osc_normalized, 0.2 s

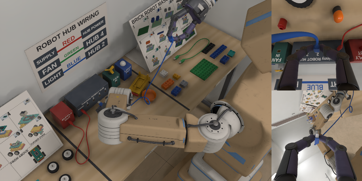R 328 134 502, 8 89 -45, -41 -39 -83, 6, tips 0 -11 146, 0 12 146. L 537 319 59, 63 1 -77, -3 100 -1, 8, tips 0 12 146, 0 -12 146. Base. Camera -134 737 1152, 45 -42 -78, -69 -73 -1

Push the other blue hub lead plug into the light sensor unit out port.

[0.000, 0.000, 0.000, 0.000, 0.000, 0.000, 1.00, 0.000, 0.000, 0.000, 0.000, 0.000, 0.000, 0.008, -0.003, -0.066, 0.000, 0.000, 0.000, 1.00, 0.000, 0.000, 0.000, 0.000, 0.000, 0.000, 0.000, 0.000, 0.000]
